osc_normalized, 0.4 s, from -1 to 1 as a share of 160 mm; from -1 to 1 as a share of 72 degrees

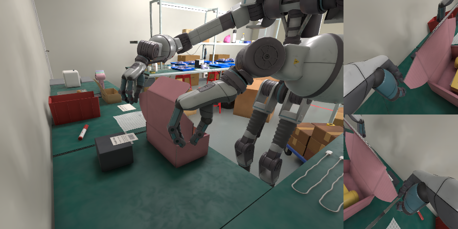R 798 -188 173, 13 6 -99, 87 47 14, 13, tips 22 41 153, 30 75 155, 6 75 154. L 777 211 170, 13 -5 -99, -92 37 -14, 15, tips 22 -41 153, 30 -75 154, 6 -76 154. Camera 1019 537 402, -47 -80 -38, -87 50 1

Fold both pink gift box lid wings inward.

[-0.010, 0.033, 0.000, 0.000, 0.000, 0.000, 0.96, 0.000, 0.040, 0.000, 0.000, -0.036, 0.005, 0.000, -0.027, -0.002, -0.012, -0.028, 0.006, 0.000, 0.000, 0.000, 0.92, 0.000, -0.030, 0.000, 0.003, 0.025, 0.000, 0.000, 0.033, 0.000]
